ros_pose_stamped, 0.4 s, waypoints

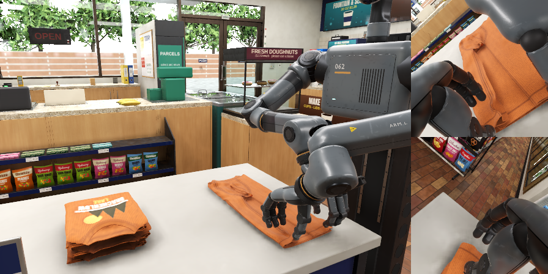R 425 144 846, -1 -6 -100, 5 100 -6, 37, tips 17 20 123, 26 73 124, 6 74 124, -15 75 121. L 553 136 846, -2 -9 -100, 6 99 -9, 38, tips 17 -19 123, 26 -73 124, 6 -75 124, -15 -75 121. Base. Camera 1032 564 1221, -49 -84 -24, -86 51 0
right_pose: {position: {x: 0.4255, y: 0.1441, z: 0.8465}, orientation: {x: -0.024, y: -0.999, z: 0.029, w: 0.002}}
right_gripper: {position: 0.0369}
right_thumb: {thumb_x: 0.0169, thumb_y: 0.0201, thumb_z: 0.1234}
right_index: {index_x: 0.0259, index_y: 0.0729, index_z: 0.1242}
right_middle: {middle_x: 0.0056, middle_y: 0.0741, middle_z: 0.1241}
right_ring: {ring_x: -0.0151, ring_y: 0.0754, ring_z: 0.1212}
left_pose: {position: {x: 0.5532, y: 0.1362, z: 0.8456}, orientation: {x: -0.029, y: -0.999, z: 0.043, w: 0.006}}
left_gripper: {position: 0.0382}
left_thumb: {thumb_x: 0.0170, thumb_y: -0.0190, thumb_z: 0.1233}
left_index: {index_x: 0.0259, index_y: -0.0729, index_z: 0.1242}
left_middle: {middle_x: 0.0056, middle_y: -0.0746, middle_z: 0.1240}
left_ring: {ring_x: -0.0151, ring_y: -0.0754, ring_z: 0.1212}
base: {forward: 0.0000, left: 0.0000, turn_left: 0.000}

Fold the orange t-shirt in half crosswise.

right_pose: {position: {x: 0.4274, y: 0.1455, z: 0.8193}, orientation: {x: -0.024, y: -0.999, z: 0.029, w: 0.002}}
right_gripper: {position: 0.0402}
right_thumb: {thumb_x: 0.0169, thumb_y: 0.0181, thumb_z: 0.1234}
right_index: {index_x: 0.0259, index_y: 0.0749, index_z: 0.1242}
right_middle: {middle_x: 0.0056, middle_y: 0.0746, middle_z: 0.1246}
right_ring: {ring_x: -0.0155, ring_y: 0.0751, ring_z: 0.1212}
left_pose: {position: {x: 0.5546, y: 0.1406, z: 0.8182}, orientation: {x: -0.029, y: -0.999, z: 0.043, w: 0.006}}
left_gripper: {position: 0.0406}
left_thumb: {thumb_x: 0.0170, thumb_y: -0.0180, thumb_z: 0.1233}
left_index: {index_x: 0.0259, index_y: -0.0749, index_z: 0.1242}
left_middle: {middle_x: 0.0056, middle_y: -0.0756, middle_z: 0.1240}
left_ring: {ring_x: -0.0156, ring_y: -0.0752, ring_z: 0.1212}
